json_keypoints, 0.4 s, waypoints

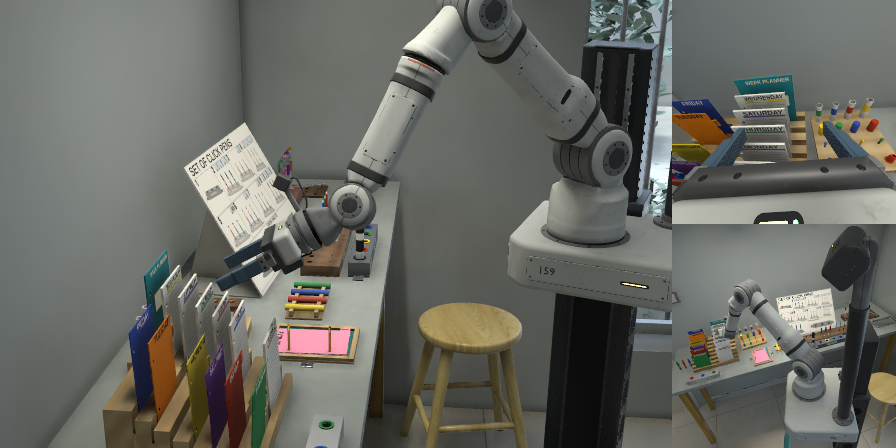R 599 -453 1000, 44 -77 -46, -88 -46 -8, 110. Base. Camera 1723 303 1531, -85 -43 -32, -45 89 0
{"arm": {"points": [546.1, -361.0, 1055.3, 656.5, -423.3, 1004.9, 542.0, -483.1, 994.6]}, "base": [0.0, 0.0, 0.000]}

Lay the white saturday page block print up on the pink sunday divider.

{"arm": {"points": [615.6, -342.4, 1026.1, 716.7, -431.4, 1005.1, 594.8, -475.5, 1004.9]}, "base": [0.2, 0.0, 0.000]}
